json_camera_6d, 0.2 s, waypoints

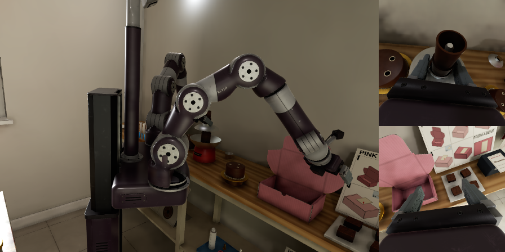R 488 162 780, 64 53 55, 52 23 -82, 94. L 113 -23 1443, 65 48 60, 57 22 -79, 59. Base. Camera 543, 7 -97 -23
{"right": {"position": [0.488, 0.162, 0.780], "rotation": [0.564, -0.816, 0.129, 0.518, 0.228, -0.824], "gripper": 0.094}, "left": {"position": [0.113, -0.023, 1.443], "rotation": [0.508, -0.852, 0.128, 0.569, 0.220, -0.792], "gripper": 0.059}, "base": [0.000, 0.000, 0.000]}

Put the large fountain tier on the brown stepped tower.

{"right": {"position": [0.488, 0.162, 0.779], "rotation": [0.562, -0.817, 0.131, 0.520, 0.225, -0.824], "gripper": 0.094}, "left": {"position": [0.113, -0.013, 1.446], "rotation": [0.518, -0.845, 0.132, 0.567, 0.223, -0.793], "gripper": 0.049}, "base": [0.000, 0.000, 0.000]}
